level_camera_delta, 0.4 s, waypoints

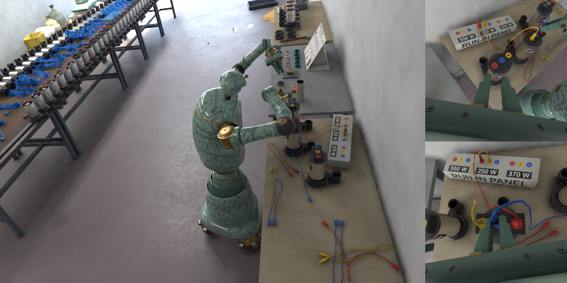R 280 1149 1633, 58 82 2, 4 0 -100, 12. L 277 1041 1991, 35 72 -60, -86 -1 -51, 19. Base. Camera 1428, -10 61 79, 99 17 0

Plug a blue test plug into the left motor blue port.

R498511499500500500488 L500500500 B500500500
